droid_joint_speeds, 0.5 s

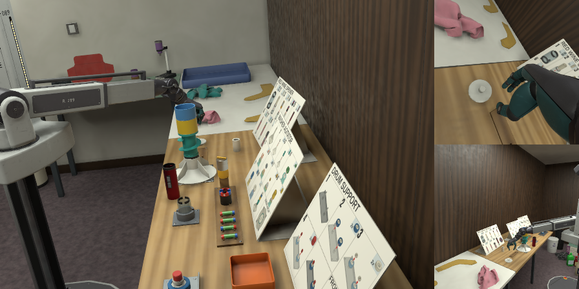R joints -66 81 210 -10 -45 14, 375 723 882, 1 -1 -100, 56 83 0, 34, tips 15 23 121, 24 72 123, 6 72 122, -9 31 78, -18 32 70. Torso joints 696. Base. Camera 1227 -1079 1555, -36 86 -37, 93 34 -10

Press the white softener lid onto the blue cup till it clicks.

[-0.06, -0.15, 0.086, 0.07, 0.16, -0.07, 0.61, 0.000, 0.000, 0.000, 0.000, 0.000, 0.000, 0.000, 0.000, 0.000, 0.000, 0.000, 0.000, 0.000, 0.000, 0.000, 0.000, 0.000, 0.000, 0.000]
